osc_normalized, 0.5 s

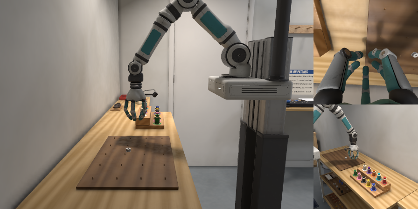R 549 -20 111, 0 -1 -100, 78 63 -1, 33, tips 0 -24 146, 23 -7 146, 14 20 147, -15 20 147, -23 -7 147. Base. Camera 455 1190 396, -1 -98 -18, -100 1 1

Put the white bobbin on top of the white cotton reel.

[0.061, 0.689, -0.177, 0.000, 0.000, 0.000, 0.58, 0.000, 0.000, 0.000, 0.000, 0.000, 0.000, 0.000, 0.000, 0.000, 0.000, 0.000, 0.000, 0.000, 0.000, 0.000, 0.000, 0.000, 0.000]
